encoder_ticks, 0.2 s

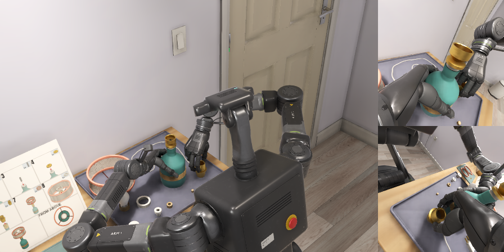R joints 109 51 -97 106 125 -67 -63, 440 -139 808, 0 0 -100, -34 94 0, 40, tips 16 19 125, 24 74 125, 6 73 125, -10 40 66, -22 39 59. L joints 80 39 -72 107 94 -37 43, 484 -43 836, -40 -71 -58, -87 50 -2, 96, tips 15 11 123, 21 -107 122, 4 -102 126, -13 -102 122, -28 -100 104. Torso joints 138. Base. Camera -534 694 1910, 63 -51 -58, -65 -76 -3
3287,2634,949,3259,3468,1286,1332,40,16,19,125,24,74,125,6,73,125,-10,40,66,-22,39,59,2957,2494,1231,3262,3116,1630,2540,96,15,11,123,21,-107,122,4,-102,126,-13,-102,122,-28,-100,104,138,0,0,2048

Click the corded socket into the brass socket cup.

3287,2634,949,3258,3468,1286,1331,31,15,23,125,24,69,125,6,68,125,-10,40,66,-22,39,59,2960,2492,1230,3260,3117,1625,2543,85,15,-3,127,21,-105,123,3,-87,126,-12,-100,123,-28,-101,105,138,0,0,2048
